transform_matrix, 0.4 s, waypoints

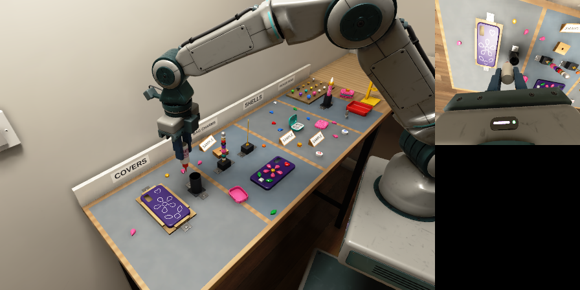R 591 235 163, 0 1 -100, 5 -100 -1, 25. Base. Camera 205 657 611, 44 -66 -61, -85 -53 -4
matrix: 0.998 0.055 0.004 0.591 0.055 -0.998 0.007 0.235 0.004 -0.007 -1.000 0.163; gripper: 0.025
base: 0.000 0.000 0.000

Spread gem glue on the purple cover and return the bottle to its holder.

matrix: 0.999 0.054 0.002 0.618 0.054 -0.999 0.006 0.288 0.003 -0.006 -1.000 0.122; gripper: 0.024
